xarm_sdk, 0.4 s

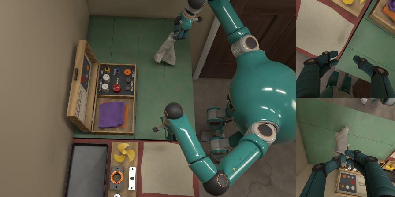R 449 -258 1062, 23 -1 -97, -28 96 -7, 0, tips 0 -7 143, 12 7 144, -12 8 144. L 484 189 918, 0 0 -100, 42 -91 0, 37, tips 0 28 146, 12 -26 147, -12 -27 146. Base. Camera 615 608 2126, -3 -44 -90, -100 -2 4
right.set_servo_cartesian([449.4, -257.5, 1062.1, -175.6, 12.4, -162.9])
right.set_gripper_position(0)
right.move_thumb(0.0, -6.9, 142.7)
right.move_index(11.5, 6.8, 144.3)
right.move_middle(-11.5, 8.3, 144.3)
left.set_servo_cartesian([484.5, 188.7, 918.1, -179.9, -0.3, 24.9])
left.set_gripper_position(252)
left.move_thumb(0.0, 27.8, 145.7)
left.move_index(11.5, -26.4, 146.7)
left.move_middle(-11.5, -27.0, 146.5)
base.move(0.0, 0.0, 0.0)

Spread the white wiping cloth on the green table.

right.set_servo_cartesian([476.0, -188.2, 1091.0, -172.3, 14.4, -154.8])
right.move_thumb(0.0, 18.7, 126.5)
right.move_index(11.5, -13.3, 133.2)
right.move_middle(-11.5, -12.1, 133.8)
left.set_servo_cartesian([484.5, 188.9, 917.5, -179.9, -0.3, 24.9])
left.set_gripper_position(253)
left.move_thumb(0.0, 27.0, 145.6)
left.move_index(11.5, -25.7, 146.6)
left.move_middle(-11.5, -27.2, 146.4)
base.move(0.1, 0.1, 0.0)
